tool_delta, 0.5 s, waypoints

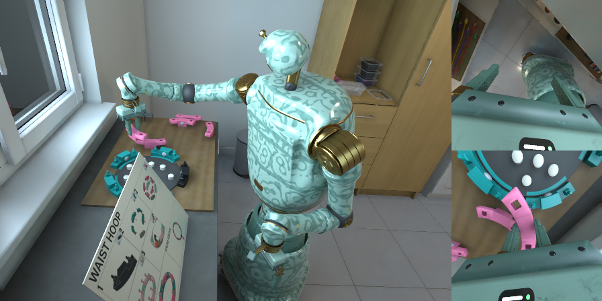R -343 624 1062, 1 100 0, -68 0 -74, 30. L 204 841 580, 0 100 0, -45 0 89, 110. Base. Camera 1533, 5 54 84, 100 -8 0

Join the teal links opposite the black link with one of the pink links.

R549630502499500575471 L500500500500500500500 B500500500
